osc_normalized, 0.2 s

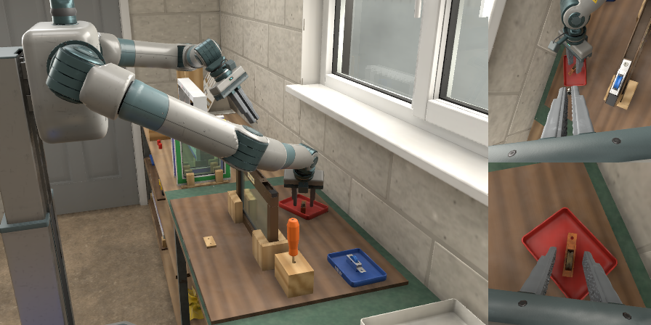R 763 -1 49, 23 47 -85, 90 -44 0, 46. L 599 62 355, 52 -17 -84, -79 -46 -40, 8. Base. Camera 122 -1388 782, 27 89 -36, 95 -30 -1

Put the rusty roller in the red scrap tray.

[0.007, -0.032, 0.119, -0.001, 0.004, -0.055, 0.28, 0.000, 0.000, 0.000, 0.000, 0.000, 0.000, 1.00, 0.000, 0.000, 0.000]
